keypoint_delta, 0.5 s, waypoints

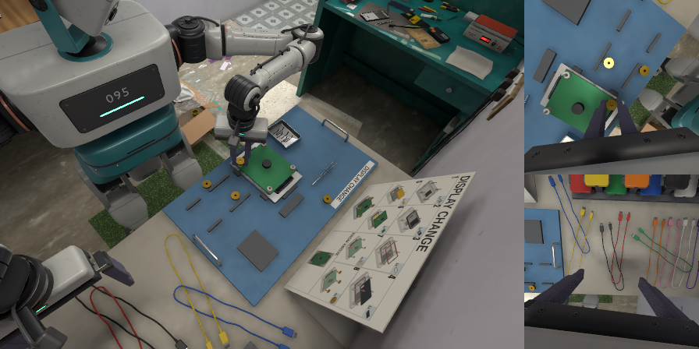R -253 540 49, 0 100 0, -76 0 -65, 128. L -9 674 452, 0 100 0, -100 0 3, 23. Base. Camera 1598, 7 85 52, 100 -8 0

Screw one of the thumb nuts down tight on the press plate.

R500500500 L500500500532500530468500470 B500500500
